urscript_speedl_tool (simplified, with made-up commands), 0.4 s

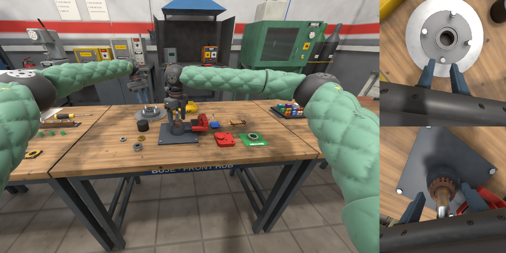R -60 333 596, 0 100 0, 64 0 77, 72. L -294 326 834, 24 95 -20, -64 0 -77, 30. Base. Head -6 31. Camera 410, 0 53 85, 100 0 0

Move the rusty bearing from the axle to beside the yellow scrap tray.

right: speedl(in_tool([-0.001, 0.001, 0.003, 0.00, 0.00, 0.00]), a=5)
right: rq_move(181)
left: speedl(in_tool([0.000, 0.000, 0.000, 0.00, 0.00, 0.00]), a=5)
left: rq_move(185)
set_base([0.000, 0.000, 0.000])
set_head([0.00, 0.00])
